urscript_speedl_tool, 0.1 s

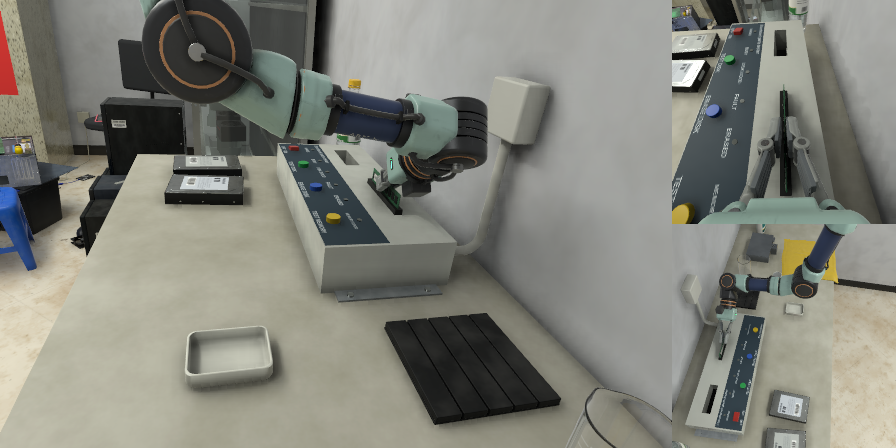R 112 253 710, -21 58 79, 97 1 25, 6. Base. Camera 1180, 4 43 90, 100 -9 0

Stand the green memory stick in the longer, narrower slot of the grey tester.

speedl(in_tool([0.000, 0.000, 0.000, 0.00, 0.00, 0.00]), a=5)
rq_move(254)
set_base([0.000, 0.000, 0.00])
